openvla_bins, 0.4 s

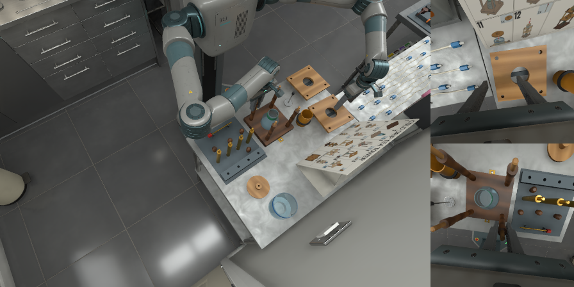R 184 -172 1113, -3 39 92, -83 51 -24, 21. L 654 -204 1219, -2 39 92, -87 45 -21, 83. Base. Camera 1901, 2 -39 -92

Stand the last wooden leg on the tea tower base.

127 128 129 128 127 128 76 128 128 128 128 128 128 164 128 128 128
